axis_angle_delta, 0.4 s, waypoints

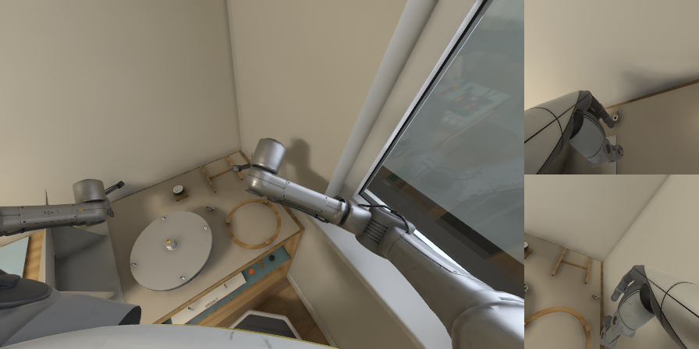R 592 93 1083, 0 0 -100, 97 26 0, 17, tips 16 28 122, 18 74 123, 7 47 80, -11 43 71. L 454 717 910, -9 2 -100, -38 -93 1, 20, tips 14 -25 134, 17 -76 135, 7 -47 80, -11 -44 72. Base. Camera 132 15 1631, 65 9 -76, 14 -99 0

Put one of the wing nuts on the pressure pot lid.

right position: 0.0 0.0 0.0; gripper: 1.6; thumb: 0.0 0.0 0.0; middle: 0.0 0.0 -0.1; ring: 0.0 0.0 -0.1
left position: 2.4 7.0 -2.6; rotation: 0.04 0.05 1.00 18.5; gripper: 2.1; thumb: 0.1 -0.2 0.0; index: 0.0 0.0 0.0; middle: 0.0 0.0 0.1; ring: 0.0 0.0 0.1
base: 0.0 0.0 0.0
